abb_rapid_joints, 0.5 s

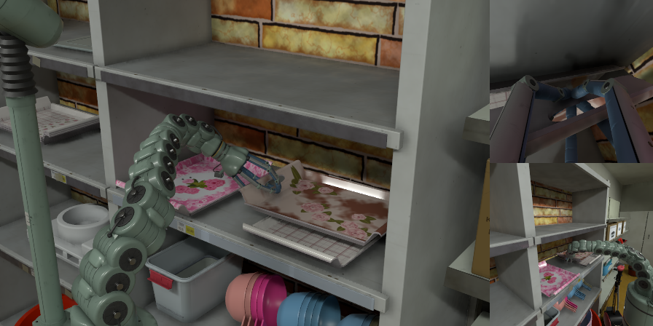R joints 14 18 -26 5 -25 28 75, 719 27 1227, 53 -60 -60, 50 -35 79, 2, tips 0 -9 191, 9 -3 191, 4 6 192, -2 3 191, -5 -2 193. Torso joints 232. Camera -682 -1023 2009, 71 60 -37, 64 -77 -1
MoveAbsJ [14.4,17.8,-26.1,5.4,-24.5,28.1,74.9], vmax, fine, tool0;
g_MoveTo 1.6;
Set_thumb [0.0,-9.4,190.7];
Set_index [8.7,-2.8,191.3];
Set_middle [4.4,6.0,192.0];
Set_ring [-2.4,3.3,190.7];
Set_little [-5.1,-1.7,192.5];
Set_torso [232.4];

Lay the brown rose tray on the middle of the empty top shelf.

MoveAbsJ [14.0,18.4,-27.1,5.1,-29.0,29.1,75.0], vmax, fine, tool0;
g_MoveTo 46.8;
Set_thumb [0.0,18.7,176.5];
Set_index [-30.4,9.9,167.8];
Set_middle [-20.7,-27.7,166.4];
Set_ring [21.0,-28.5,166.4];
Set_little [37.3,11.8,165.4];
